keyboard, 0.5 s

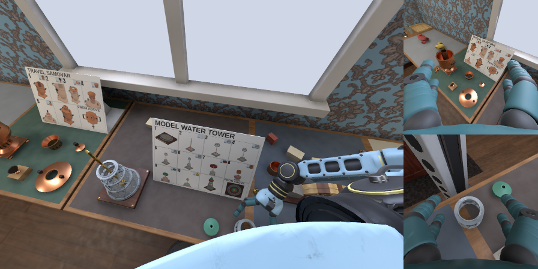R 172 629 78, -52 64 -56, -74 -1 68, 95, tips 19 -55 131, 19 56 131, -19 55 131, -19 -55 131. L -605 214 170, -43 38 82, 88 0 47, 112, tips 19 66 131, 19 -66 131, -19 -66 131, -19 66 131. Base. Head -18 54. Camera 723, 0 81 59, 100 0 0

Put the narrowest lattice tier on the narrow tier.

R> f1 x1
